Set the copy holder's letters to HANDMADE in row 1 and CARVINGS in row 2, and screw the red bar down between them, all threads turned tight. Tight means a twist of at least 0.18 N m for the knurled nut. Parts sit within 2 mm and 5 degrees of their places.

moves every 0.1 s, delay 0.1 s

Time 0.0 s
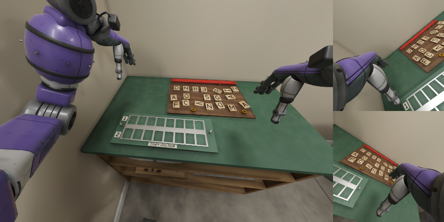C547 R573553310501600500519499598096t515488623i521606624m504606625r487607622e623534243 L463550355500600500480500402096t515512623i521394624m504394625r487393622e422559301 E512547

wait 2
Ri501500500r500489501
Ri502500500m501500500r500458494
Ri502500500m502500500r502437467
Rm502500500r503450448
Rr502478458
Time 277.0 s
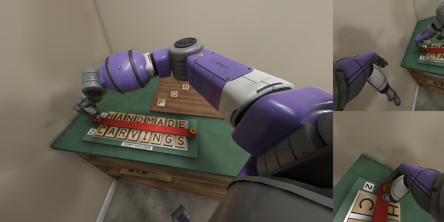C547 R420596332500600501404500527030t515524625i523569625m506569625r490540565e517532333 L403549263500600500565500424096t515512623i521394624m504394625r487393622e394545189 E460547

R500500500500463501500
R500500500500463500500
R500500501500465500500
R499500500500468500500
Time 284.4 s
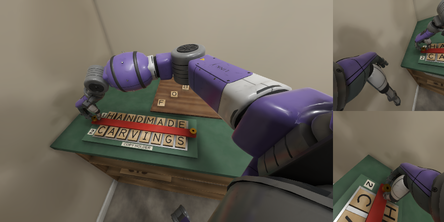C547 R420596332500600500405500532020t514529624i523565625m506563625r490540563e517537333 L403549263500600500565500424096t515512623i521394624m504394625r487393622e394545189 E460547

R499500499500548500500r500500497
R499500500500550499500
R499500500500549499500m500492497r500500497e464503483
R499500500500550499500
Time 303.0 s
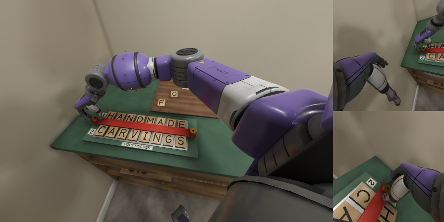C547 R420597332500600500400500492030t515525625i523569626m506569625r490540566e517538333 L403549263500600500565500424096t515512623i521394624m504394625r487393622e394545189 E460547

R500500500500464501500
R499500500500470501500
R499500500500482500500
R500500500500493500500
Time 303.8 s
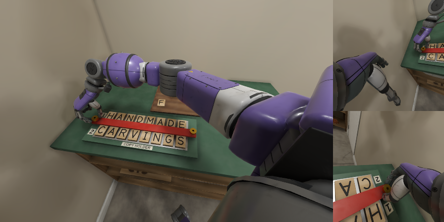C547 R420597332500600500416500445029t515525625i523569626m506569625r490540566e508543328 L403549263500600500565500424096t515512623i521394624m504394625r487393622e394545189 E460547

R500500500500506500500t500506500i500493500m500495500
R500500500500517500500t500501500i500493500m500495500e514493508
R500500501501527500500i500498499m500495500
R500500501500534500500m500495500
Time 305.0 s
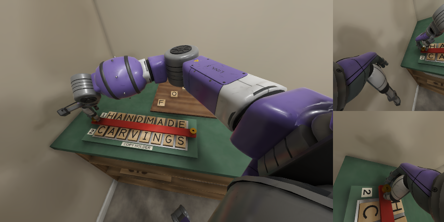C547 R420597333500600500427500569018t512528625i525561626m507561625r490540561e513536331 L403549263500600500565500424096t515512623i521394624m504394625r487393622e394545189 E460547

R499501499500549499500
R498500499500550499500r500501497
R498501498500551499500e456506468
R498501498500549499500
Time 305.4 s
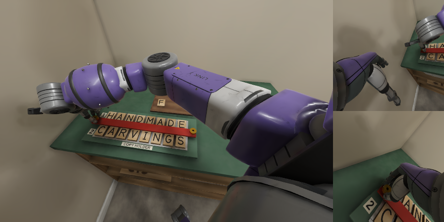C547 R420597333500600500490500600018t511527625i525560626m507561625r490541558e499538323 L403549263500600500565500424096t515512623i521394624m504394625r487393622e393545189 E460547

R498501498500542499500t509521494r500501498
R498501499500533499500
R498501499499520500500
R498501499499508500500
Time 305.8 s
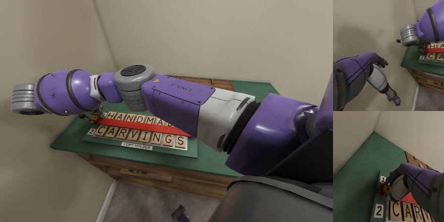C547 R420597333500600501544499590018t511528624i525560626m506561625r490542556e485540310 L403549263500600500565500424096t515512623i521394624m504394625r487393622e393545189 E460547

Rt510521494r500501500
hold
R499500500500500500500
hold
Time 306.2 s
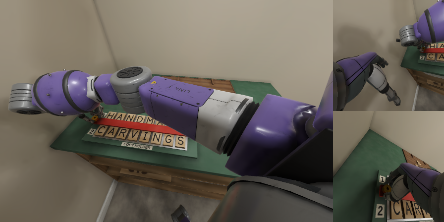C547 R420597333500600501546499589018t512528624i525561626m506561625r490543556e483540308 L403549263500600500565500424096t515512623i521394624m504394625r487393622e393545189 E460547

Rt510521494
hold
Rt509519495i497490497
R498501500499499500500t504509498i499495499m500497499
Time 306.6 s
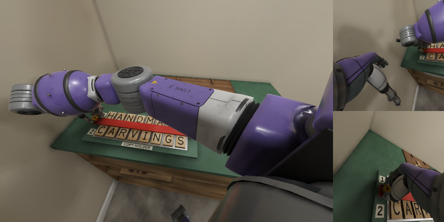C547 R420596333500600501546499589019t513527625i525561626m506561625r490543556e483540309 L403549263500600500565500424096t515512623i521394624m504394625r487393622e393545189 E460547

R497501500499497500500t499500500i501500500m500501500
R497501500499488500500t499499500i501501500m500501500
R498501499498476500500t500498500i500502500m500502500
R500501499498464499500t501498500i499502500m500501500
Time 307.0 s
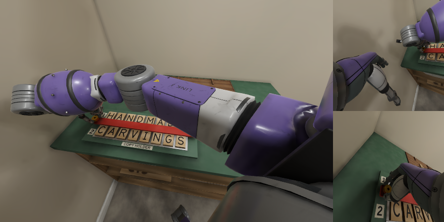C547 R420597333499600501535499594022t511526625i525562626m506563626r490543556e485540310 L403549263500600500565500424096t515512623i521394624m504394625r487393622e394545189 E460547

R500500500499456500500t501496499i500503499m500503499e535493532
R500500500500452500500t502498500i499507499m500505499r500498504
R500500499500452500500t502500500i499505500r500497506
R500500500499452500500t502502500i499503500r500497507e538495523
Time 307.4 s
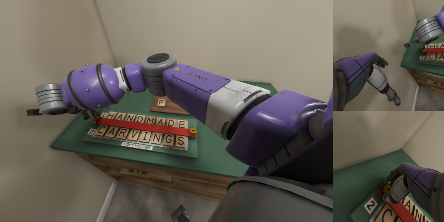C547 R420597332500600501472499596030t513523624i524568625m506568625r490542558e498538323 L403549263500600500565500424096t515512623i521394624m504394625r487393622e394545189 E460547

R500499501499451501500r500499506
R501499501499451501500
R500500500499451500500e527497511
R500500500499454500500e515493506
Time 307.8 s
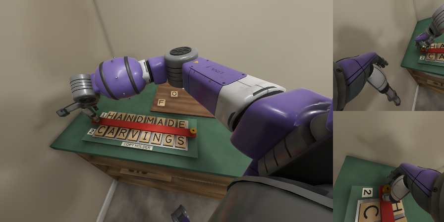C547 R420596332500600500416500554030t514524624i524569626m506569625r490540565e513537331 L403549263500600500565500424096t515512623i521394624m504394625r487393622e394545189 E460547

R499499501499459501500r500500501
R499499501499462501500
R500501501499462501500
R500500500500463501500
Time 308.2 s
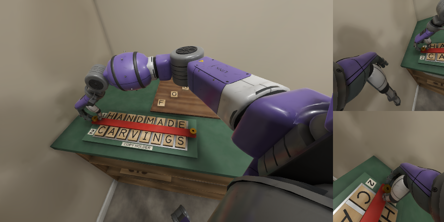C547 R420597332500600500400500496030t514524624i524569626m506569625r490540566e517537333 L403549263500600500565500424096t515512623i521394624m504394625r487393622e394545189 E460547

R500500500500465500500
R499500500500467500500
R499500499500476501500
R500501499500488500500
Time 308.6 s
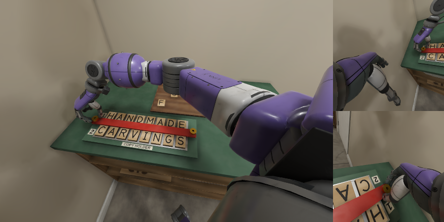C547 R419597332500600500415500448030t515524624i524569626m506569625r490540566e509543328 L403549263500600500565500424096t515512623i521394624m504394625r487393622e394545189 E460547

hold
hold
hold
R500500500500502500500t500505500i500494500m500496501e503497502
R500500500500506500500e507497504
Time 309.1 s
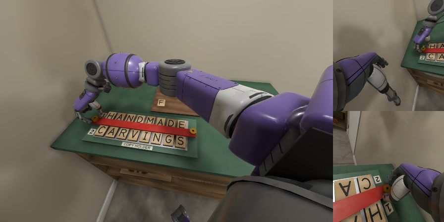C547 R420597332500600500416500445030t515524624i524569626m506569625r490540566e508543328 L403549263500600500565500424096t515512623i521394624m504394625r487393622e394545189 E460547

R500500501500516500500t500502500i500494500m500495500
R500500500500527500500t501499500i500494500m500494500
R500500500501535500500i500499500m500494500e521484511
R500500500500537500500m500495500
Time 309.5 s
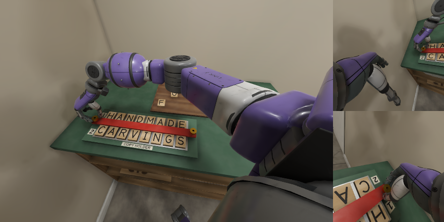C547 R420597332500600500404500471023t514525625i524562626m506563626r490540566e515539332 L403549263500600500565500424096t515512623i521394624m504394625r487393622e394545189 E460547

R501500500500538500500t501505499i499496499m500499499
R501501500500539500500t501512498i499492498m500496498r500501498
R500500500500540500500t501517496i498489497m499492496r500500497
R500500500499543500500t502518495i498488496m499491496r500500497
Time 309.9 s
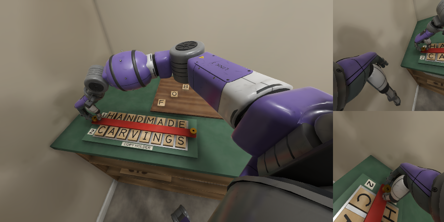C547 R420597332500600500402500519021t514526624i524562626m507562626r490540566e517534333 L403549263500600500565500424096t515512623i521394624m504394625r487393622e394545189 E460547

R500501501500547500500r500500497
R500500501500549500500m500491496r500500497
R500500500500550500500r500500497
R500500500500549499500r500500497
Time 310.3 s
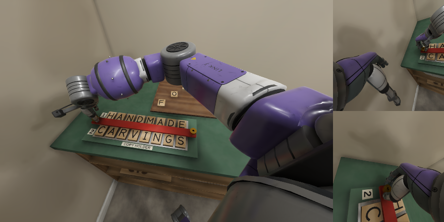C547 R420597332500600500434500575019t514528624i525561626m506561625r490540562e509534330 L403549263500600500565500424096t515512623i521394624m504394625r487393622e394545189 E460547

R499500499500549499500e460504474
R499501499500550499500r500501497
R500501499500549499500
R500501498500542500500
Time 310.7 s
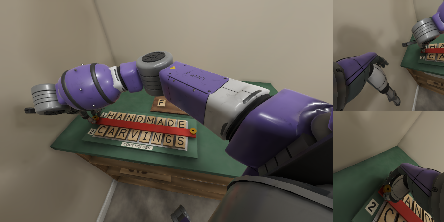C547 R420597333500600500509500600019t513527624i525561626m506561625r490541558e490538316 L403549263500600500565500424096t515512623i521394624m504394625r487393622e394545189 E460547

R499501498500533500500i498490497r500501499
R499501498500519500500
R499500498499507500500
R499501499499501500500
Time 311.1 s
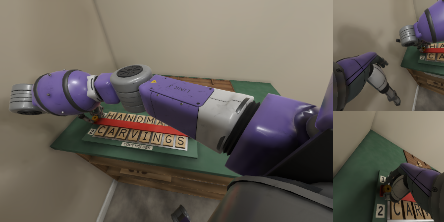C547 R420597333500600501547499588019t513528624i525561626m506562625r490542556e483540308 L403549263500600500565500424096t515512623i521394624m504394625r487393622e394545189 E460547

hold
Rt504513497i498491497m500493497r500501499
R499500499499498500500t501505499i499497499m500497499r500501500
R499500499499495500500t500499500i500501500m500501500r500499500
